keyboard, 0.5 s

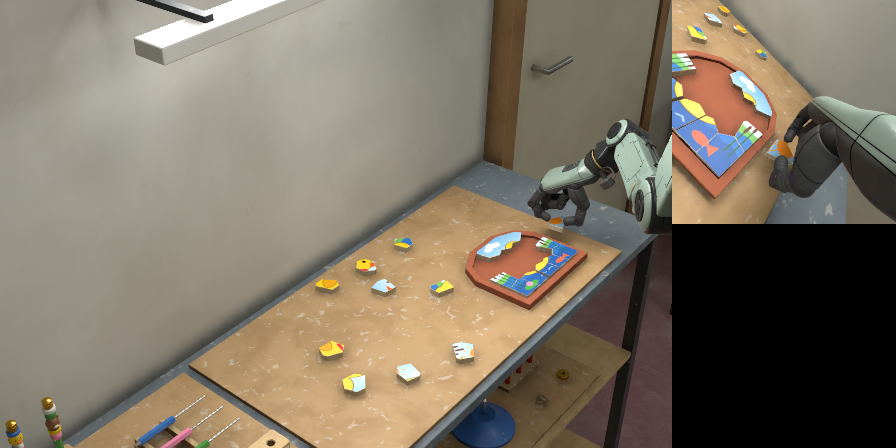R 472 1178 1812, 0 100 0, -89 0 46, 15, tips 22 32 129, 23 79 131, 8 52 79, -13 50 71. Base. Camera 1227, -1 54 84, 100 2 0

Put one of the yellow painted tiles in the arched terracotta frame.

> a31 r9 s23 e31 x15 middle 0 1 -1 ring 0 1 -2
